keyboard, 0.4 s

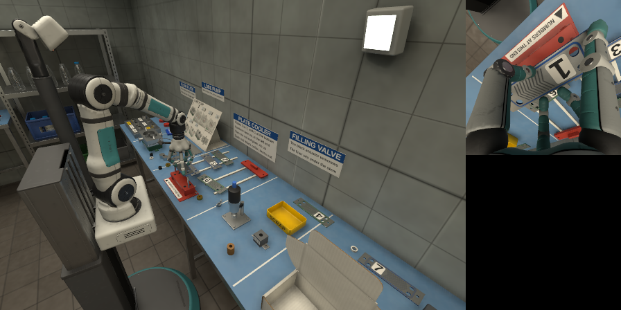R -272 636 994, -2 100 -2, 82 2 57, 50, tips 0 -33 146, 95 -31 143, 19 28 146, -19 28 146, -100 -33 140. Base. Camera 786, 0 51 86, 100 0 0

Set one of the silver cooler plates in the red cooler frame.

> a3 f9 s2 q1 x15
